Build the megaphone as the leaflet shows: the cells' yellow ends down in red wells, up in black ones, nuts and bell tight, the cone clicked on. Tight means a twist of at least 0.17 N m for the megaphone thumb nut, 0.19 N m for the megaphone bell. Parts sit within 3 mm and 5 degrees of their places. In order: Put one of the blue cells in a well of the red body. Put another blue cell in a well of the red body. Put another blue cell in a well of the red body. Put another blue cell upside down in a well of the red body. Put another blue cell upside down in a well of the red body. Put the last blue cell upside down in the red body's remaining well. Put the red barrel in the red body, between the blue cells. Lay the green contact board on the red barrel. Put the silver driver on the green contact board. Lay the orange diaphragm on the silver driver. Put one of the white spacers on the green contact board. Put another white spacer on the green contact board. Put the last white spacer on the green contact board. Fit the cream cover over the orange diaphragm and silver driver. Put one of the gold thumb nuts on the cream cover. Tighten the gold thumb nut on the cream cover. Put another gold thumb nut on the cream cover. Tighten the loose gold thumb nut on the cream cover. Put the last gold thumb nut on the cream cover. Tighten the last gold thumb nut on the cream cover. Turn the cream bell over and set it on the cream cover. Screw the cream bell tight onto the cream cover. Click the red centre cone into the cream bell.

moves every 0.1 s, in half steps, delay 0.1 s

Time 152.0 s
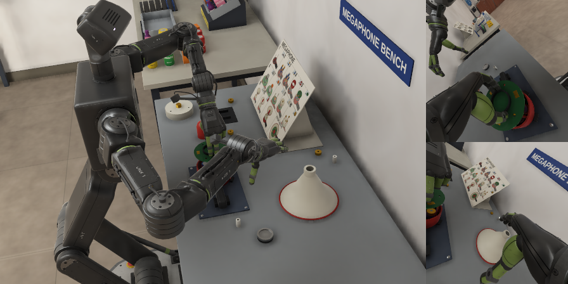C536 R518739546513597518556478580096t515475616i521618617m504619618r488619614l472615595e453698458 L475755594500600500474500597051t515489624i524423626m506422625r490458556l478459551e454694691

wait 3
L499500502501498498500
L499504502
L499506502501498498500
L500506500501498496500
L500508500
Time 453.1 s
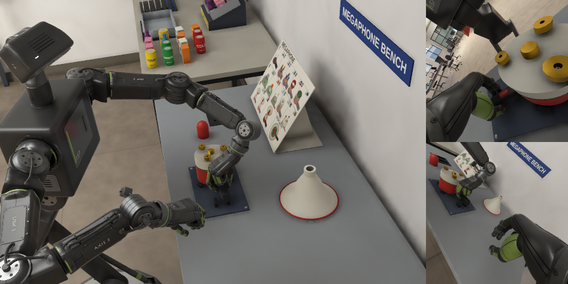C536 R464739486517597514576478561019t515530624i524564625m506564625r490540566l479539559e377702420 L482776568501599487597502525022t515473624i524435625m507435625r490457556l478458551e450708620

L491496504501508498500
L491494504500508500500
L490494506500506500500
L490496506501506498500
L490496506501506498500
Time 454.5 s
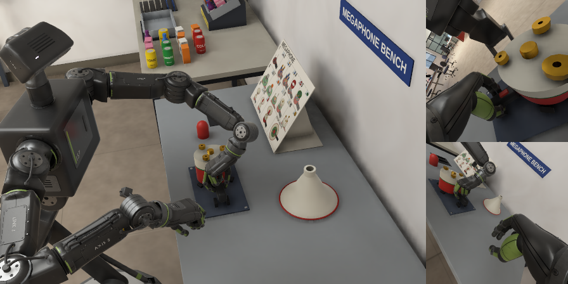C536 R464739486517597514576478561019t515530624i524564625m506564625r490540566l479539559e377702420 L480776568502599487598501517022t515473624i524435625m507435625r490457556l478458551e450708620

hold
L494498513
L496498514502502501500
hold
Lt504477493
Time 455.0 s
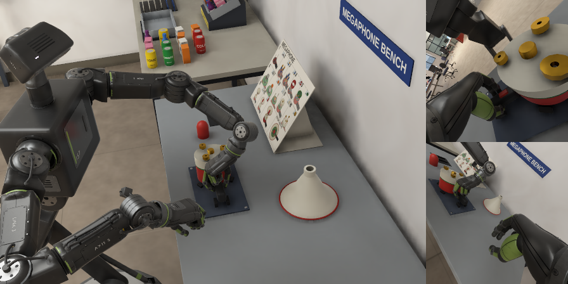C536 R464739486517597514576478561019t515530624i524564625m506564625r490540566l479539559e377702420 L480776569501599487599501515022t514473624i524435625m507435625r490457556l478458551e449708621

hold
hold
L497500510502500501500
L496504507504500501500
L496506505508500502500
L497508503510500501500
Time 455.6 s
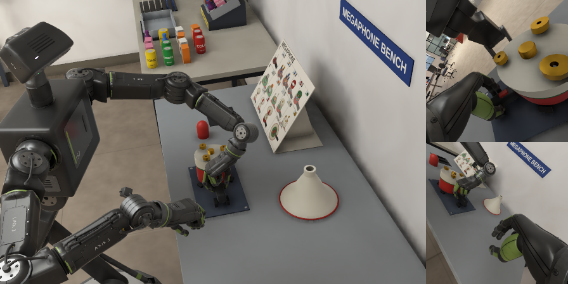C536 R464739486517597514576478561019t515530624i524564625m506564625r490540566l479539559e377702420 L480777568501599489599501515022t515473624i524435625m507435625r490457556l478458551e450708619

L498508501508500500500
L499508502508500502500
L498506501508500502500
L497506503508500500500
L497504503506500500500
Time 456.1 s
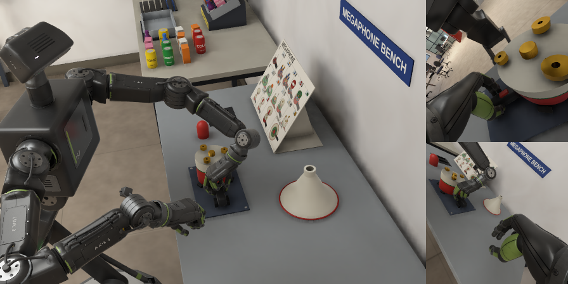C536 R464739486517597514576478561019t515530624i524564625m506564625r490540566l479539559e377702420 L480780568500600496599501515022t515473624i524435625m507435625r490457556l478458551e450710613

L497504503504500501500
L499502504504500501500
L499500504
hold
hold
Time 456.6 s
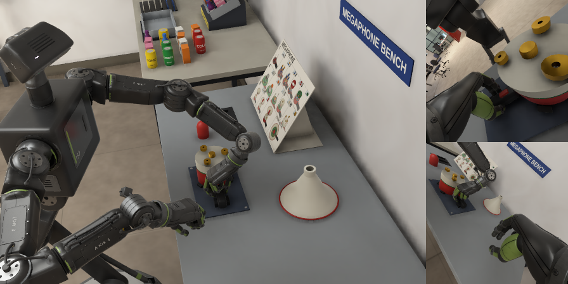C536 R464739486517597514576478561019t515530624i524564625m506564625r490540566l479539559e377702420 L480781567499600499599501515023t515473625i524435625m506435625r490457556l478458551e450710611

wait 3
Lt502488497i499506498m499506498
Lt499500500i500501500m500501500
Lt500502500i500498500m500498500
Lt500504500i500496500m500496500
Lt500504500i500495500m500494500r500501502l500501501
Lt500503500m500496500r500503503l500501503
Lt500501500r500501505
Lr500501503l501501505
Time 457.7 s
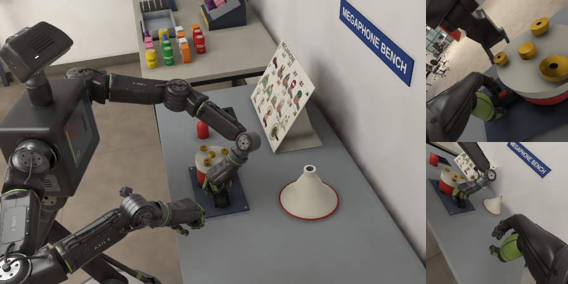C536 R464739486517597514576478561019t515530624i524564625m506564625r490540566l479539559e377702420 L480781568499600499599501515034t515478625i524429626m507429626r490459558l478459553e450710611

Lt500499500r500500502
Lr500501505l500500503
L498486501l500500502e506488493
L498468501r500500504
L498450501
